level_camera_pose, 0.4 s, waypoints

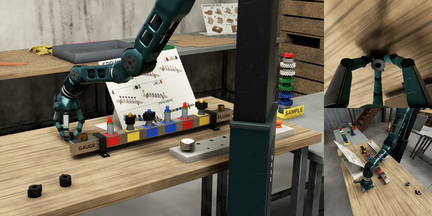R -339 625 1777, 0 100 0, 89 0 -45, 31, tips 0 -23 153, 21 12 153, -21 12 153. Base. Camera 647, 0 28 96, 100 0 0
R415656694500600500589500455031t500500500i500500500m500500500 B500500500

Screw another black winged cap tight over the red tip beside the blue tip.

R416650693500600501590500456013t500515493i481489490m518490490
